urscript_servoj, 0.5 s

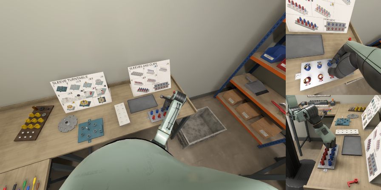R joints 46 18 94 14 -92 -2, 507 -335 98, -9 33 -94, 78 -56 -27, 10, tips 19 36 149, 21 77 150, 8 52 90, -13 48 80. Torso joints 761. Base. Head -17 52. Camera 102 -22 884, 59 -18 -79, -29 -96 0
servoj([0.8100, 0.3153, 1.6391, 0.2420, -1.6109, -0.0365])
rq_move(234)
set_thumb([0.019, 0.036, 0.149])
set_index([0.021, 0.077, 0.150])
set_middle([0.008, 0.052, 0.090])
set_ring([-0.013, 0.048, 0.080])
set_torso([0.761])
set_base([0.000, 0.000, 0.0000])
set_head([-0.2980, 0.9076])

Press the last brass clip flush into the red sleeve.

servoj([0.8128, 0.3059, 1.6070, 0.2428, -1.5703, -0.0504])
rq_move(233)
set_thumb([0.020, 0.036, 0.149])
set_index([0.020, 0.077, 0.150])
set_ring([-0.013, 0.048, 0.079])
set_base([0.000, 0.000, -0.0004])
